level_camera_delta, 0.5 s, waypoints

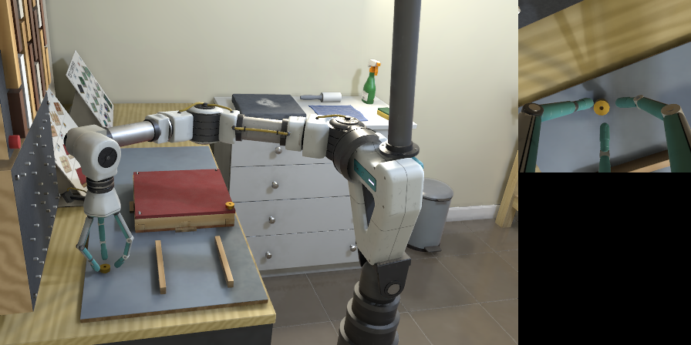R -321 745 1011, 0 100 0, 60 0 80, 40, tips 0 -26 200, 23 13 200, -22 13 199. Base. Camera 784, 3 43 90, 100 -7 0

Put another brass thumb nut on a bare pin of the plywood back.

R497509495500500500498t500501500i499500500m501499500 B500500500
